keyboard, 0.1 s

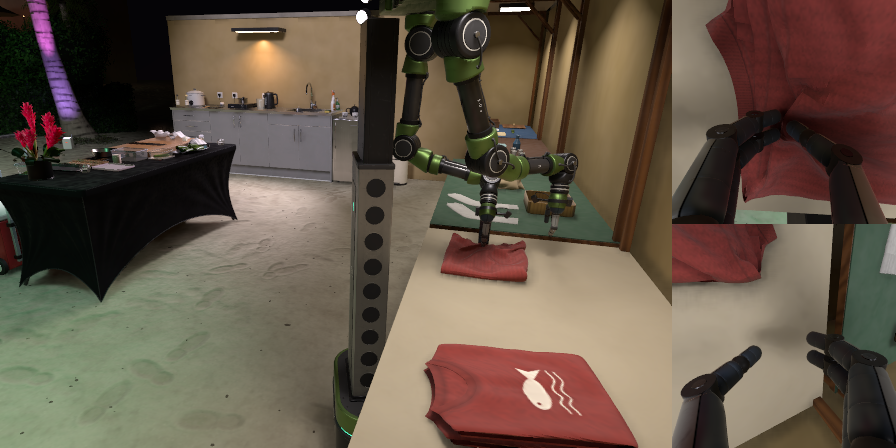R 787 535 1565, 12 91 39, 27 -40 87, 49, tips 0 -34 145, 12 33 147, -12 33 147. L 562 612 1599, 0 100 0, -29 0 -96, 5, tips 0 11 145, 12 -12 146, -12 -11 146. Base. Camera 1448, 0 32 95, 100 -1 0

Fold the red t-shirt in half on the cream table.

L> w1 x5 thumb 0 3 3 index 0 -2 1 middle 0 -2 2
